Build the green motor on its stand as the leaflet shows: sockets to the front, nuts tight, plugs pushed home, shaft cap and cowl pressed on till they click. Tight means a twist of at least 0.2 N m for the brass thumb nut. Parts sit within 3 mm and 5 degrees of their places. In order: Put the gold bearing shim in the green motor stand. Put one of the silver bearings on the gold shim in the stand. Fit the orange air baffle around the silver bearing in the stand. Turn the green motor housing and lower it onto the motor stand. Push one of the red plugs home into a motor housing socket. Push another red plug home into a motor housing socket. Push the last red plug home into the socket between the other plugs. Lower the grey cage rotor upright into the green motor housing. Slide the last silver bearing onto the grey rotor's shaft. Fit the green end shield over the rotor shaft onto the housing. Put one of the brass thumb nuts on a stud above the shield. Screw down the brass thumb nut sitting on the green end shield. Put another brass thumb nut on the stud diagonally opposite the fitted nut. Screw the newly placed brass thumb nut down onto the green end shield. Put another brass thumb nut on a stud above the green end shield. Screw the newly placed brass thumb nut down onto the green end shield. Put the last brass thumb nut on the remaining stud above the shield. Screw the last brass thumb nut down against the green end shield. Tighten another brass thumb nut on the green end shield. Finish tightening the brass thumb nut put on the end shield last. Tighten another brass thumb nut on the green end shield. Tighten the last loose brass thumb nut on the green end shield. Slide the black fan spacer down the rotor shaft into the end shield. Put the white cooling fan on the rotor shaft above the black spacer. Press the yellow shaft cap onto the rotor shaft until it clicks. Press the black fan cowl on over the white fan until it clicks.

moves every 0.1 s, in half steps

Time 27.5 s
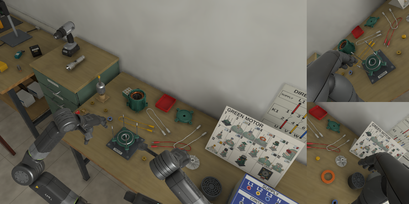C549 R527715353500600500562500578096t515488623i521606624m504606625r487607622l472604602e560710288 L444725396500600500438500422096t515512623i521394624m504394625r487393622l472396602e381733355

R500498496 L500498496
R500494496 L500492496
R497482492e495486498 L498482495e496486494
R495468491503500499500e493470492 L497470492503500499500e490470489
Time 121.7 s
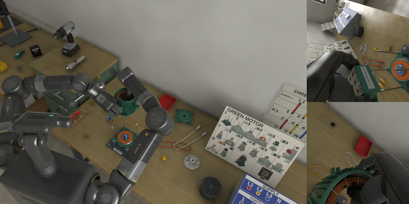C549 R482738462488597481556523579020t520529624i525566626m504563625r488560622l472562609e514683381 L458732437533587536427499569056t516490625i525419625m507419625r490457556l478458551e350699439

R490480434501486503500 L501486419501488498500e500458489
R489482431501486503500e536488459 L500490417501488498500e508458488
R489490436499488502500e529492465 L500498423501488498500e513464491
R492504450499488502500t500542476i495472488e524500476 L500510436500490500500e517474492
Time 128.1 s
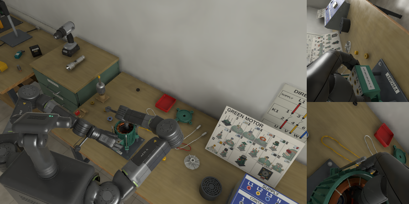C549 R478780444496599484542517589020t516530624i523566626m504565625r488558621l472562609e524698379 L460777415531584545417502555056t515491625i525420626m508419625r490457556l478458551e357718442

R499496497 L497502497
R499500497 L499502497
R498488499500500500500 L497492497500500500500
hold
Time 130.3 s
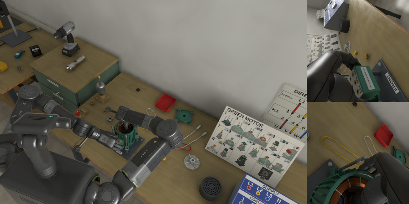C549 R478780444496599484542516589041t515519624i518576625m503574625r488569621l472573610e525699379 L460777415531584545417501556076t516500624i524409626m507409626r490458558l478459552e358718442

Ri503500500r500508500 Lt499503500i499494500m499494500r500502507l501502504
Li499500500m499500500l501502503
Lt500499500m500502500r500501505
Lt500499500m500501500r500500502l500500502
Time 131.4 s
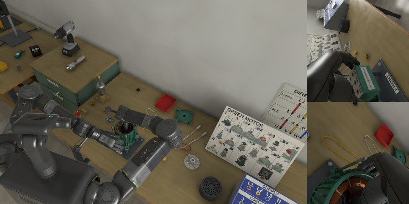C549 R478780444496598483542517589044t515517624i521576625m504576625r488577621l472579609e524699380 L460777415531584545417501556083t515502624i523405626m506405625r490460566l478461559e358718442

hold
L499494497
L499476497501498498500
L498454499
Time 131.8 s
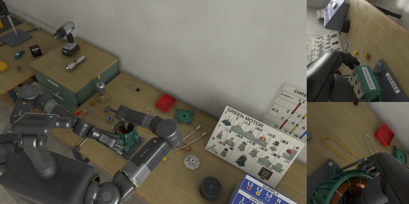C549 R478780445495598483542518589044t515517624i521576625m504576625r488577621l472579609e524699380 L460775415531584545417501556083t515502624i523405626m506405625r490460566l478461559e357717442

R499496497 L498442499
L498442499
L499460497
hold
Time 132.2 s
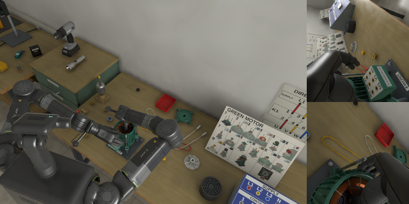C549 R478780444495598483542517589044t515517624i521576625m504576625r488577621l472579609e524699380 L459765415531583545417501555083t515502624i523405626m506405625r490460566l478461559e356709441

hold
hold
L498498499
R499494497 Lt500497500i500502500m500502500
R499470497 Lt500491500i500508500m500508500
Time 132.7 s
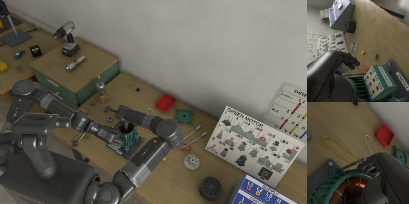C549 R478779444495598483542518589044t515517624i521576625m504576625r488577621l472579609e524699380 L459765415531583545417501555080t515500624i523406626m506406625r490460566l478461559e356708441

R501440498 Lt500488500i500511500m500512500
R501408498e500454480 Lt500488500i500511500m500512500
R499392497e497444477 Lt500489500i500511500m500512500
R499384497 Lt500490500i500511500m500512500
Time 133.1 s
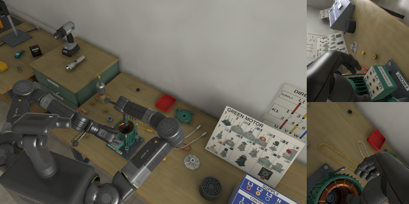C549 R478760444495598483542517589044t515517624i521576625m504576625r488577621l472579609e525690376 L459765415531583545417501555050t515486624i523420626m506421626r490460566l478461559e356708442

R502384496500498500500 L498494499t500490500i500512500m500512500
R522394486503488499500 L497472501497500503500t500491500i500511500m500506500
R545408474505476498500 L495442506493500506500t500492500i500506500m500506500
R568426461507468499500e554494415 L481424522490500507500t500497500i500503500
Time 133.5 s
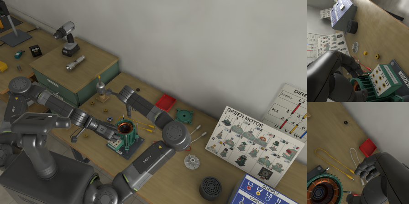C549 R485739441498599486531514594044t515517624i521576625m504576625r488577621l472579609e529683367 L458757416529586543417501555029t515476625i523432626m506431626r490460566l478461559e355703441

R583442452509466500500e562510403 L463426538490502508500t500501500i500501500m500501500
R589452448509466500500e561526398 L444452556487502509500t500494499i500504499m500504499r500500499
R593454450509464500500e555536398 L433484571487502509500t500498500i501500500m500500499r500500501
R593460450507464499500e546542404 L426518576485502509500i500499500
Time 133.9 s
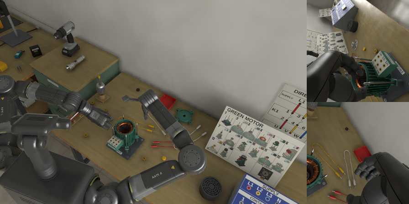C549 R504730431501600492507508599044t515517624i521576625m504576625r488577621l472579609e541687346 L446750428524591534417501556024t515473624i524434625m506434625r490460566l478461559e341697436

R593462450509466500500e535544413 L429534575487502509500m500499500r500500501
R594460448508466501500e527542416 L430542572487502509500
R594462448507466503500e519538429 L431546570486502511500
R580466455506470501500e511526448 L432544568489502510500
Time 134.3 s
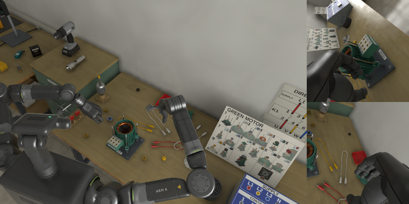C549 R524722421500600498483502598044t515517624i521576625m504576625r488577621l472579609e548696328 L432759443519595525418501557026t515474625i523432625m506433625r490460566l478461559e330707434

R562474465504476500500 L433546571489502510500
R535484481502484501500 L430548572489502510500
R510492493500494500500 L430546572489502510500
L430548572489502510500
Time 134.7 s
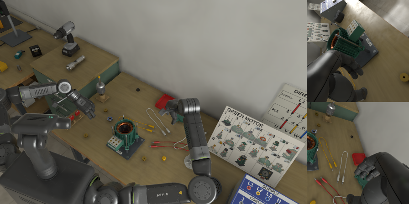C549 R530720418500600500474500596044t515517624i521576625m504576625r488577621l472579609e548699323 L417770458512598516419501559026t515474625i523432625m506433625r490460566l478461559e325715433

L433546571487502509500e505520502
R498498499 L434546569487502509500e517516510
L434546569489502510500
L434548569488502512500
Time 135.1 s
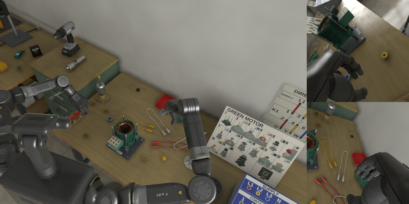C549 R530720418500600500474500597044t515517624i521576625m504576625r488577621l472579609e548699324 L403780472506600506420501560026t515474625i523432625m506433625r490460566l478461559e328719434

L437540566491502511500
L447536555491502509500
L459526541495500506500
L479514521498500505500
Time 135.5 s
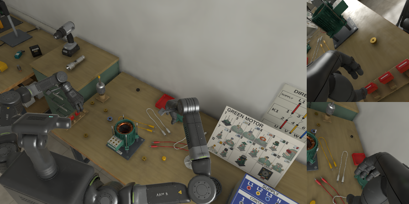C549 R530720418500600500474500597044t515517624i521576625m504576625r488577621l472579609e548699324 L393787483501600500420501560026t515474625i523432625m506433625r490460566l478461559e335724437

L492504507
L498498499
hold
L498500499
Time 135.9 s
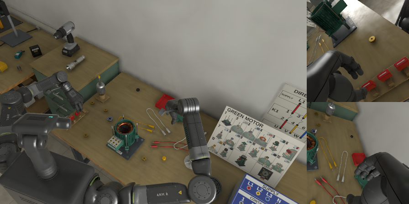C549 R530720418500600500474500597044t515517624i521576625m504576625r488577621l472579609e548699323 L392787483500600500420500561026t515474625i523432625m506433625r490460566l478461559e336724437

L497520501501496498500e501504498
L497538503501494498500
L495546502500494500500
L498540499
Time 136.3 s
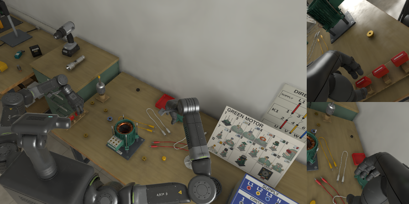C549 R530720418500600500474500597044t515517624i521576625m504576625r488577621l472579609e548699323 L392795484500600500418500558026t515474625i523432625m506433625r490460566l478461559e337727437

L499522497
L501506498
hold
hold
L498498499t500496500i500503500m500502500
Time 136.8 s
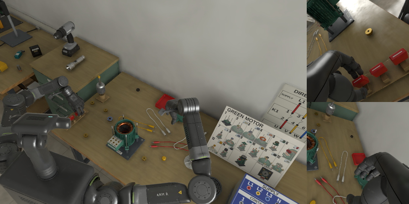C549 R530720418500600500474500597044t515517624i521576625m504576625r488577621l472579609e548699323 L392797484500600500418500558026t515473625i523432625m506433625r490460566l478461559e338729437

Lt500494500i500505500m500504500
Li500505500m500504500
Lt500495500i500506500m500504500
Lt500495500i500506500m500504500
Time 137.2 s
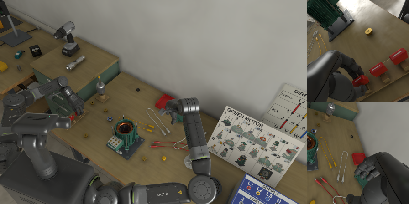C549 R530720418500600500474500597044t515517624i521576625m504576625r488577621l472579609e548699323 L392797484500600500418500558014t515467625i523439626m506438625r490460566l478461559e338729437

Lt500495500i500506500m500504501
Lt500497500i500506500m500504501
Li500502499m500501500
Lt501492497i499504498m500502498r500500498
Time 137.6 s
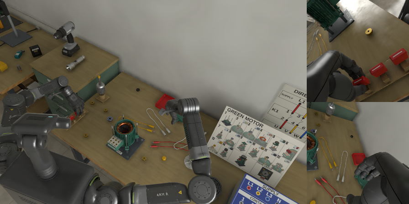C549 R530720418500600500474500597044t515517624i521576625m504576625r488577621l472579609e548699323 L392797484500600500418500558010t515466625i524442626m506440626r490460566l478461559e338729437

Lt502486495i499505497m500504497r500500497l501500497
Lt502484494i499507497m500506497
Li499508497r500500497
Lm499507497r500500497l501500498
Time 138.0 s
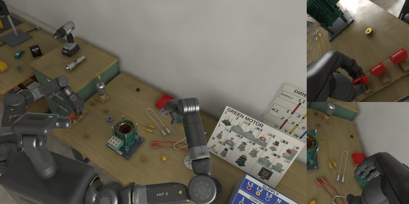C549 R530720418500600500474500597044t515517624i521576625m504576625r488577621l472579609e548699323 L392797484500600500418500558008t515464624i524442625m507440625r490460563l479461556e338729437

Lr500500497l501500498
Lr500500497l500500498
L499494497r500500497l500500498
L499476497
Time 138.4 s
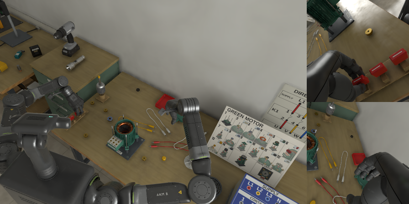C549 R530720418500600500474500597044t515517624i521576625m504576625r488577621l472579609e548699323 L392797484500600500418500558008t515464624i524442625m506440625r491460559l479461554e337729437

L498456499r500499498l500499498
L498450499
L498456499
L499474497r499499499l500499499
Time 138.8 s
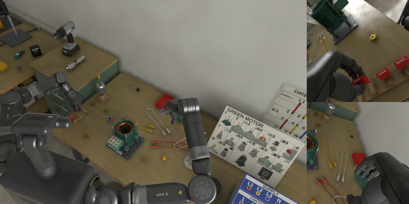C549 R530720418500600500474500597044t515517624i521576625m504576625r488577621l472579609e548699323 L392788484500600500418500558008t515464624i524442625m506440625r491459558l479460552e335725437

L498488499
Le502492501
Li498509497r500499499l500499499
hold
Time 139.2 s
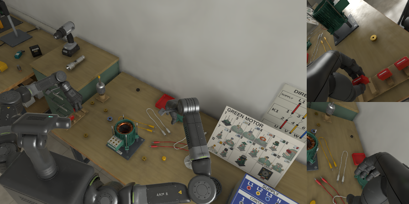C549 R530720418500600500474500597044t515517624i521576625m504576625r488577621l472579609e548699323 L392787484500600500418500558008t515464624i524442625m506440625r490458557l478458551e335723437

L502496495
L518488480r500499499
L535476461
L552464444
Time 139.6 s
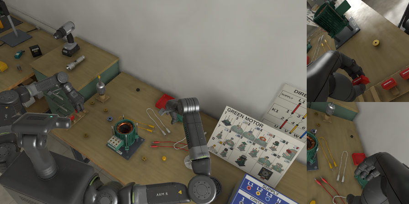C549 R530720418500600500474500597044t515517624i521576625m504576625r488577621l472579609e548699323 L397784479500600500418500558008t515464624i524442625m506440625r490457556l478458551e334722437

L563456434498498499500e488476497
L569454426e496472500
L571454425498498499500e500474500
L569456426e507480503
